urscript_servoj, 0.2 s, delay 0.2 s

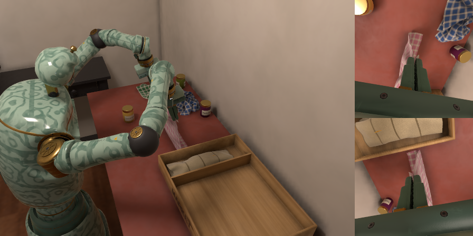R joints 128 33 -87 95 -123 122 112, 554 -145 216, 22 -1 -98, -98 0 -22, 2. L joints 136 29 -97 95 142 -110 10, 550 117 217, 22 0 -98, 98 -1 22, 2. Torso joints 197. Base. Camera 239 -1020 906, 28 75 -60, 93 -35 -1
servoj([2.2346, 0.5680, -1.5157, 1.6642, -2.1408, 2.1242, 1.9495]) # right
rq_move(250) # right
servoj([2.3772, 0.5026, -1.7008, 1.6511, 2.4728, -1.9146, 0.1727]) # left
rq_move(250) # left
set_torso([0.197])
set_base([0.000, 0.000, 0.0000])

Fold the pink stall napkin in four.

servoj([2.1479, 0.6406, -1.4831, 1.8862, -2.1154, 2.1319, 2.0977]) # right
rq_move(248) # right
servoj([2.3506, 0.5714, -1.7262, 1.8724, 2.4746, -1.8426, 0.2768]) # left
rq_move(248) # left
